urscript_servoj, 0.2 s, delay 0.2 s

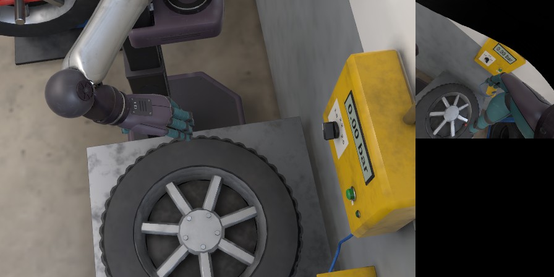R joints 110 34 -9 44 42 115 -105, -52 -478 1433, 0 0 -100, 100 0 0, 96, tips 15 -12 123, 21 106 124, 4 106 125, -13 107 122, -28 104 102. Torso joints 867. Camera 11 -893 2406, 3 36 -93, 99 -15 -2
servoj([1.9265, 0.6016, -0.1597, 0.7737, 0.7270, 2.0100, -1.8330])
rq_move(0)
set_thumb([0.015, -0.012, 0.123])
set_index([0.021, 0.106, 0.124])
set_middle([0.004, 0.106, 0.125])
set_ring([-0.013, 0.107, 0.122])
set_little([-0.028, 0.104, 0.102])
set_torso([0.867])

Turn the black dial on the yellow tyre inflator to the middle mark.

servoj([1.8817, 0.5327, -0.1957, 0.8823, 0.7101, 1.9285, -1.8247])
rq_move(44)
set_thumb([0.015, 0.000, 0.124])
set_index([0.021, 0.092, 0.125])
set_middle([0.004, 0.094, 0.125])
set_ring([-0.013, 0.095, 0.122])
set_little([-0.028, 0.095, 0.107])
